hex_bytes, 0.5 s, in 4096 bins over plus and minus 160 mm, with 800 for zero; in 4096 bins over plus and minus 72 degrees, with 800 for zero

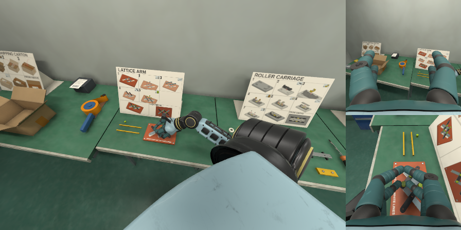R -82 546 333, -78 62 13, 16 0 99, 0, tips 19 -5 131, 19 8 131, -19 12 131, -19 -12 131. L -496 88 -54, -9 7 99, 100 1 9, 112, tips 19 66 131, 19 -66 131, -19 -66 131, -19 66 131. Base. Head -38 51. Camera 628, 0 78 63, 100 0 0

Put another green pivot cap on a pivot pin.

7CF7F982A800800800FFF8007F28048008008008008008008008008008018047FD800800800000800800800800800800800800800800800800800800800800800
